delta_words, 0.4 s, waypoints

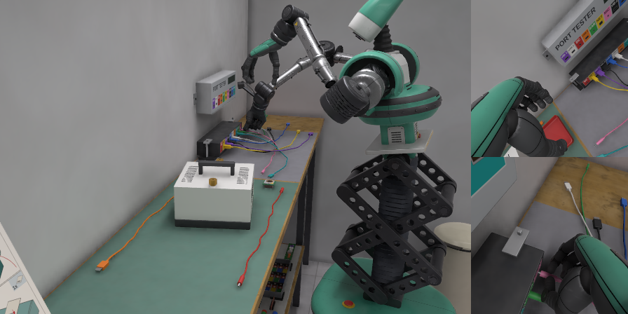R 42 512 1957, -45 89 -7, 26 21 94, 0, tips 15 36 106, 19 55 109, 6 45 63, -10 43 56, -22 41 51. L 88 230 1527, 0 100 0, 89 0 -45, 61, tips 15 -9 125, 21 -85 126, 4 -85 125, -12 -86 122, -27 -87 110. Base. Camera 538, 0 30 95, 100 -1 0

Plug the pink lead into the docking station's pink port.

R left 1 down 1 tipaway 0 open 10t502493499i499509498m500500505r500499503l501498503 L right 0 open 1t500500500i500501500m500500500r500500500l500500500
